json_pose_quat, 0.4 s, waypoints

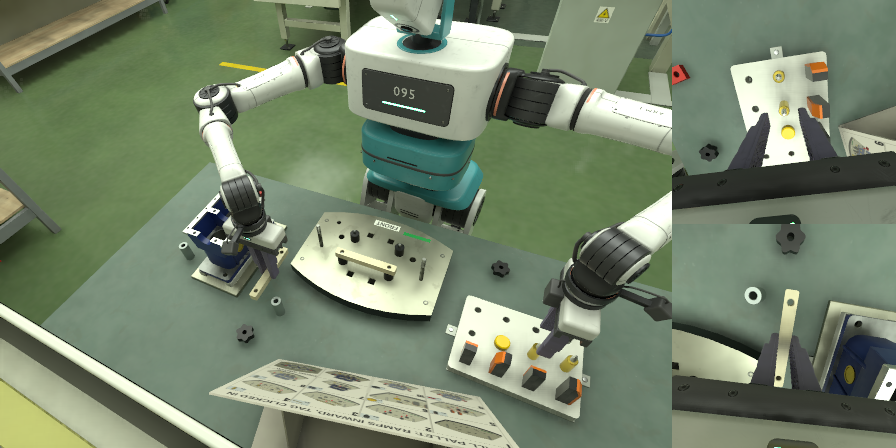R 501 -177 66, 0 0 -100, 11 -99 0, 17. L 393 414 108, 0 0 -100, 100 9 0, 45. Base. Camera 818 277 796, -53 -39 -75, -51 85 -8
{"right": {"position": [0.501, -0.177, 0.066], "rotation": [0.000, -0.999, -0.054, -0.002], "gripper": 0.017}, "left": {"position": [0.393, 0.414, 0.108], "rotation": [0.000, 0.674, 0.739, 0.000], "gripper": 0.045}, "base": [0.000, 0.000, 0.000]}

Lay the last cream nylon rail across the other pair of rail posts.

{"right": {"position": [0.472, -0.149, 0.149], "rotation": [-0.003, -0.986, -0.164, 0.001], "gripper": 0.000}}
